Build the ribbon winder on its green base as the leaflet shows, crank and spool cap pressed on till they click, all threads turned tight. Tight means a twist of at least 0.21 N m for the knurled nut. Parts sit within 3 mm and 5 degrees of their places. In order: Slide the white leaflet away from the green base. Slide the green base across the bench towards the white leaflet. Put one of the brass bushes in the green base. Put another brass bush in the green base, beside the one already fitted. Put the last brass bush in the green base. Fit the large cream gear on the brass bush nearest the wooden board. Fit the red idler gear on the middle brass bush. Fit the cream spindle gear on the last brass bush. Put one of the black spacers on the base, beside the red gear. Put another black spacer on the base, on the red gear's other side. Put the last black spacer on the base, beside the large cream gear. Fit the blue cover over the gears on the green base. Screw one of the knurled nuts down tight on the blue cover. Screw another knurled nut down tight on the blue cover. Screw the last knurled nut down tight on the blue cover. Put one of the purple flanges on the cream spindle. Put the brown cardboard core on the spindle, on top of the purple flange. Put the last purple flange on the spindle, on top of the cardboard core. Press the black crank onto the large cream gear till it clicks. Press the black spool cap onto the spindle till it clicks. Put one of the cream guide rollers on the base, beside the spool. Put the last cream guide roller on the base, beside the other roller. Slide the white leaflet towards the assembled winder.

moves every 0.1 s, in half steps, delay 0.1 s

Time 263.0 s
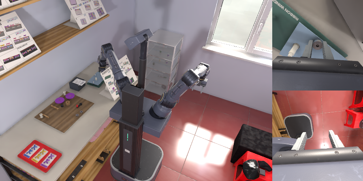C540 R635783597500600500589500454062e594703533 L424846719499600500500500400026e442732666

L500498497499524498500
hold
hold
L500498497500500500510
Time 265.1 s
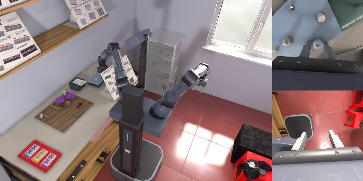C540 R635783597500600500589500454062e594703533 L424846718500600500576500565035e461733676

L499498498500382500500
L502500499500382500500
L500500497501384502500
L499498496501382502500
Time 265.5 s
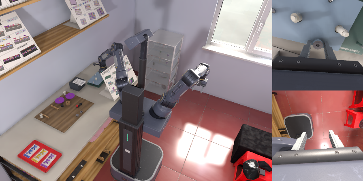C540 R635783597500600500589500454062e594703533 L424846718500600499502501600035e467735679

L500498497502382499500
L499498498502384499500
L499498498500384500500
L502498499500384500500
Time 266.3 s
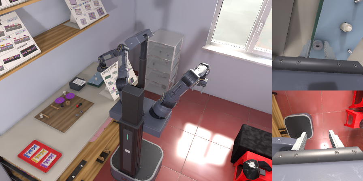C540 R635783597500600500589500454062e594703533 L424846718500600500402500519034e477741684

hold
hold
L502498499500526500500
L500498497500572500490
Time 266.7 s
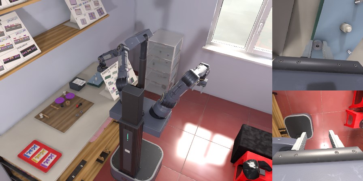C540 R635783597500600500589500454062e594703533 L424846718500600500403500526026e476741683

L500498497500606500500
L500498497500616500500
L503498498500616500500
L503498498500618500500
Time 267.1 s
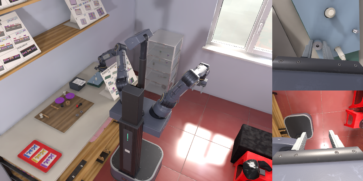C540 R635783597500600500589500454062e594703533 L423846718499600500461500592026e470737680

L503498498499618498500
L502498496499618498500
L502498496500616500500e472488486
L500498497500618500500
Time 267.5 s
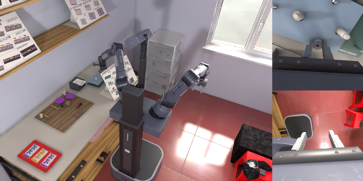C540 R635783597500600500589500454062e594703533 L424846719499600500535500594025e463734677

L500498497499618498500
L500498497499616498500
L500498497500616500500
L500498497500616500500
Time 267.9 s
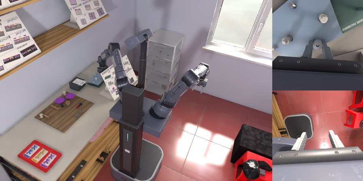C540 R635783597500600500589500454062e594703533 L424846718499600500593501536025e457732674

L500498497500618500500
L500498497500618500500
L500498497498618501500
L500498497498618501500
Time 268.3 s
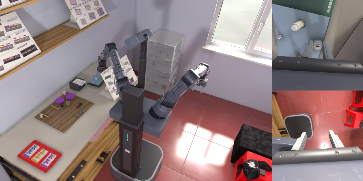C540 R635783597500600500589500454062e594703533 L424846718499600500582501443025e450731670

L502498496500618500500
L502498496500616500500
L502498496499616498500
L502498496499618498500
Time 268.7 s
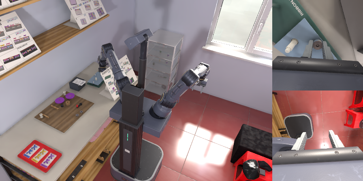C540 R635783597500600500589500454062e594703534 L424846719500600500511500401025e443732666

L502498496500592500500
L502498496500546500500
hold
hold
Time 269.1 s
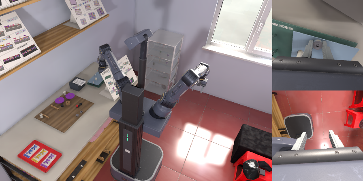C540 R635783597500600500589500454062e594703533 L424846719500600500479500402025e440732665

L502498496498498501510
hold
hold
hold
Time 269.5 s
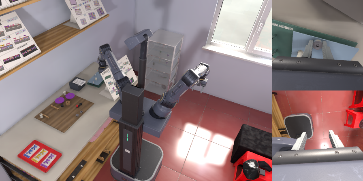C540 R635783597500600500589500454062e594703533 L424846718499600500480500402033e441732665

hold
hold
L499498498500492500500
L499498498502452499500e517498510
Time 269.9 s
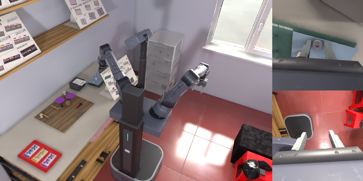C540 R635783597500600500589500454062e594703533 L424846718499600500482500402035e441732665

L500498497502410499500
L502498499500388500500
L502498499500382500500
L502498499500382500500
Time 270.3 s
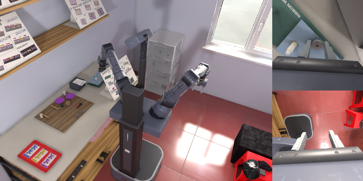C540 R635783597500600500589500454062e594703533 L424846718500600500553500415035e447731668

L500498497500382500500
L499498498500382500500
L499498498500384500500
L500498497500384500500
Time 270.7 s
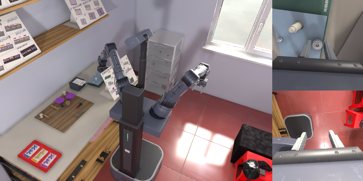C540 R635783597500600500589500454062e594703533 L424846718500600499600500495035e453732672

L500498497501382502500
L500498497501382502500
L500498497502384499500
L500500497502386499500
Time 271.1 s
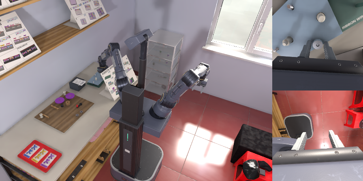C540 R635783597500600500589500454062e594703533 L424846718500600500576500565035e459732675

L499500498500384500500
L500498500500382500500
L502498499500384500500e539514519
L500498497500382500500
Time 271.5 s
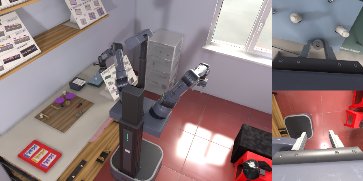C540 R635783597500600500589500454062e594703533 L424846718500600499500501600035e466735679

L500498497501384502500
L499498498501384502500
L499498498502384499500
L499500498502384499500
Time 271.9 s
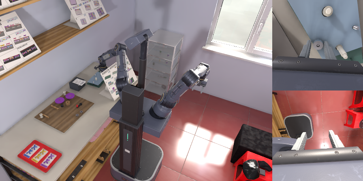C540 R635783597500600500589500454062e594703533 L424846718500600500425500567035e473738682

L499500498500390500484
L502498499500430500500
hold
L500498497500496500500
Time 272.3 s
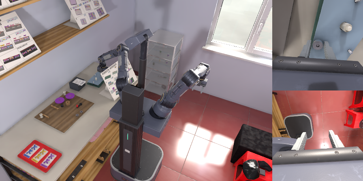C540 R635783597500600500589500454062e594703533 L424846718500600500402500520028e476741683

hold
hold
L500500497500508500500
L500500497500548500500
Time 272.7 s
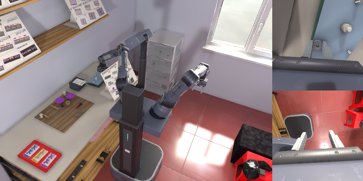C540 R635783597500600500589500454062e594703533 L424846718500600500402500522025e476741683

L500500497500592500490e483486490
L500500497500614500500
L502500496500616500500
L502500496500618500500
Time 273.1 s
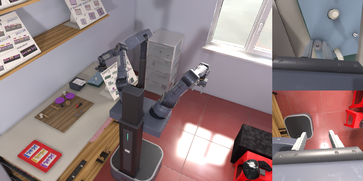C540 R635783597500600500589500454062e594704533 L424846719499600500443500582025e471737681

L502500496500616500500
L502500496500616500500
L502500496498618501500
L502500496498616501500
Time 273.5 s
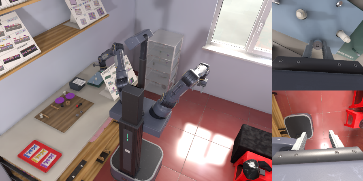C540 R635783597500600500589500454062e594704533 L424846719499600500535500594025e464734677

L502500496499616498500
L502500496497616500500
L502500496497618500500
L502500496497616500500
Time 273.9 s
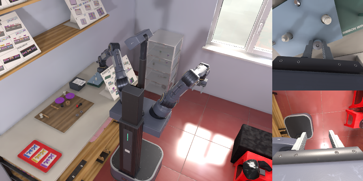C540 R635783597500600500589500454062e594704533 L424846719499600500589500545025e457732674

L501500494500618500500e475496486
L501500494500618500500
L501500494498616501500
L501500494498616501500
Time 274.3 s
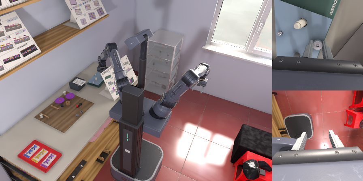C540 R635783597500600500589500454062e594704533 L424846719500600500588501452025e451731671

L501500494498618501500
L501500494498616501500
L499500496498614501500
L499500496498614501500
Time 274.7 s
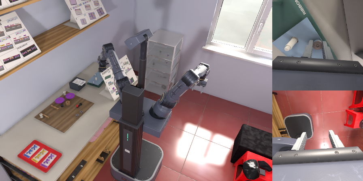C540 R635783597500600500589500454062e594704533 L424846719499600500533500405025e445732667

L499500496498610501500
L499498496499572498500
L500498497499526498500
hold
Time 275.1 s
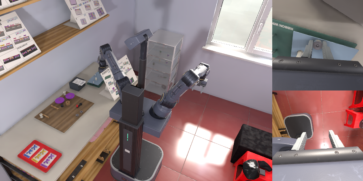C540 R635783597500600500589500454062e594704533 L424846719500600500480500402025e441732665

hold
L500498497500500500510
hold
hold
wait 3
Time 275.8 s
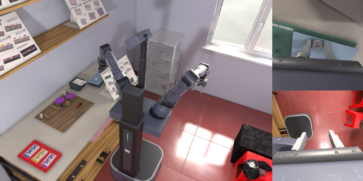C540 R635783597500600500589500454062e594704533 L424846718500600500480500402035e441732665

L500498497500474500500
L500498497500428500500
L500498497500394500500
L500498500500384500500
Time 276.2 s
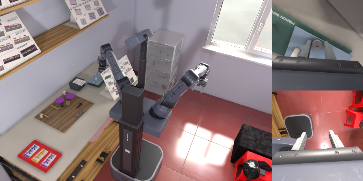C540 R635783597500600500589500454062e594704533 L424846718500600500524500403035e444732667

L500500500500384500500
L499498498500382500500
L500498497501384502500
L500498497501384502500
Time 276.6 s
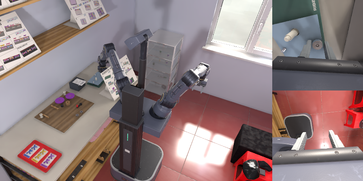C540 R635783597500600500589500454062e594704533 L424847718500600500589500455035e450732670

L502498499500384500500
L499498498502382499500e535504521
L500498497502386499500
L500498497500386500500
